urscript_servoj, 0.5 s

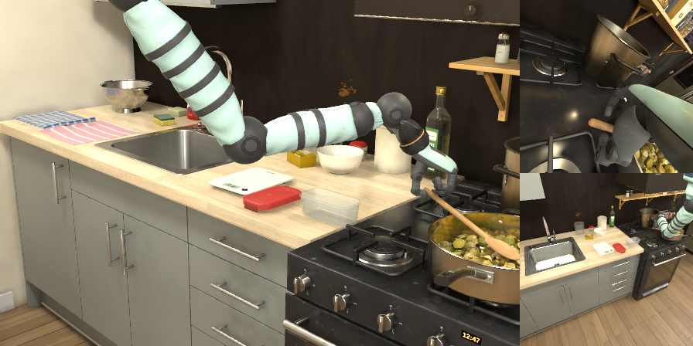R joints 0 28 77 16 -69 -4, 643 -23 1043, 0 4 -100, 98 -21 -1, 18, tips 15 24 109, 23 69 109, 5 43 74, -11 40 66, -27 37 59. Torso joints 549. Base. Camera -106 -1257 1530, 25 92 -30, 96 -27 0
servoj([-0.0018, 0.4901, 1.3522, 0.2800, -1.1976, -0.0657])
rq_move(208)
set_thumb([0.015, 0.024, 0.109])
set_index([0.023, 0.069, 0.109])
set_middle([0.005, 0.043, 0.074])
set_ring([-0.011, 0.040, 0.066])
set_little([-0.027, 0.037, 0.059])
set_torso([0.549])
set_base([0.000, 0.000, 0.0000])

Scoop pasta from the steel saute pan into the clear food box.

servoj([0.0017, 0.4991, 1.3961, 0.2796, -1.2501, -0.0750])
set_thumb([0.015, 0.023, 0.108])
set_index([0.023, 0.069, 0.110])
set_base([0.000, 0.000, -0.0001])
